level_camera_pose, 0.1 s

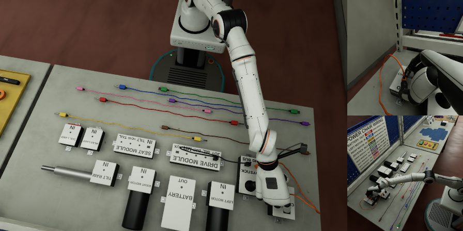R 442 878 23, 54 83 -13, -13 -6 -99, 2, tips 24 48 155, 27 79 156, 9 64 89, -15 62 79, -31 59 72. Base. Camera 1790, 1 93 37, 100 -1 0
R610720256554583487487494401002t500500500i500500500m500500500r500500500l500500500 B500500500

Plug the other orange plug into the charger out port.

R611720255554583487487493401004t501498500i499502500r501500500l501499500
